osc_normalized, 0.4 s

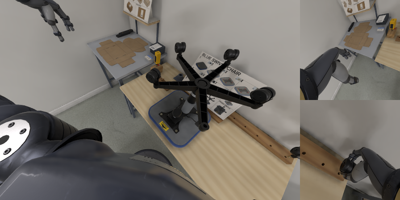R 473 -743 103, 0 0 -100, 87 -49 0, 46, tips 15 15 125, 24 76 125, 6 76 125, -10 42 56, -22 41 51. L 429 528 532, 0 0 -100, -91 -42 0, 78, tips 15 0 124, 24 -93 126, 6 -93 125, -10 -40 66, -21 -39 59. Base. Head 21 57. Camera 116 25 729, 51 20 -84, 36 -93 0

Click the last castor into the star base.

[0.012, 0.139, 0.383, -0.014, -0.002, 0.322, 0.35, 0.000, 0.000, 0.000, 0.000, 0.000, 0.000, 0.000, 0.000, 0.000, 0.000, 0.000, 0.000, 0.000, 0.000, 0.000, 0.000, 0.000, 0.000, 0.000, 0.000, 0.000, -0.62, 0.000, 0.000, 0.000, 0.000, 0.000, 0.000, 0.000, 0.000, 0.000, 0.000, 0.000, 0.000, 0.000, 0.000, 0.000, 0.000, 0.000, 0.000, 0.000, 0.000]
